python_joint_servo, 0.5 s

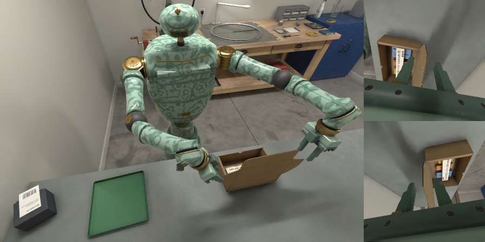R joints 77 7 -55 59 107 -95 -20, 602 25 206, 8 57 -82, -100 2 -9, 37. L joints 88 43 -65 54 122 -118 -41, 602 392 228, 10 -16 -98, 99 0 10, 42. Torso joints 372. Base. Camera 882 -159 824, -69 12 -72, 20 98 -3
right.servo_j([1.348, 0.125, -0.953, 1.025, 1.871, -1.662, -0.350])
right.gripper.move(0.037)
left.servo_j([1.543, 0.759, -1.135, 0.946, 2.136, -2.065, -0.724])
left.gripper.move(0.042)
torso.move(0.372)
base.move(0.000, 0.000, 0.000)

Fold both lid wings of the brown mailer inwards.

right.servo_j([1.321, 0.056, -0.961, 0.929, 1.803, -1.589, -0.425])
right.gripper.move(0.038)
left.servo_j([1.476, 0.737, -1.123, 0.929, 2.064, -1.976, -0.780])
left.gripper.move(0.036)
